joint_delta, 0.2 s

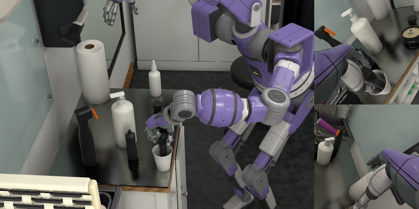R joints 28 127 40 101 115 -77 33, 462 -282 1205, 0 0 -100, 100 0 0, 96, tips 15 -12 123, 21 106 124, 4 106 125, -13 107 122. L joints 121 37 -73 70 105 -74 -38, 624 129 957, 0 0 -100, -34 94 0, 33, tips 15 -21 124, 24 -70 125, 6 -68 125, -10 -42 57. Torso joints 324. Camera 1399 1217 2092, -46 -66 -59, -79 61 -6

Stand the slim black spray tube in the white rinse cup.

L500500500500500500500511t500505500i500494500m500493500r500501506
